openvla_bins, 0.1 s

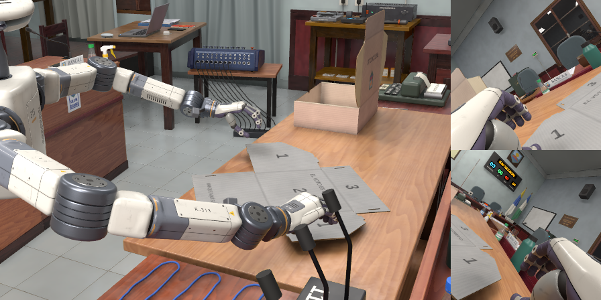R 198 167 1230, 49 54 68, 62 -77 17, 36, tips 16 22 124, 21 73 125, 4 72 125, -12 73 122, -27 75 109. L 89 -69 1863, 65 75 12, -74 60 29, 36, tips 16 -22 125, 21 -73 125, 4 -72 125, -12 -73 122, -27 -75 109. Camera 695, -1 -94 -35

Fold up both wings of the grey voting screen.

123 138 128 127 131 125 96 128 128 128 128 128 128 128 128 128 128 128 128 128 128 128 122 135 132 132 129 124 96 128 128 128 128 128 128 128 128 128 128 128 128 128 128 128
